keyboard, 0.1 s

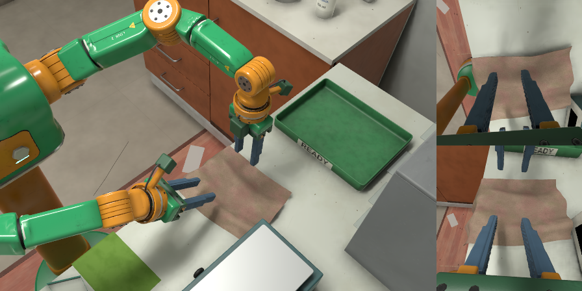R -29 744 426, 57 63 52, 67 0 -74, 36. L 65 737 512, 0 100 0, 68 0 -73, 36. Camera 802, 0 81 59, 100 -1 0

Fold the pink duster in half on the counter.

R> f8 s1 e2 l1 L> f9 w1
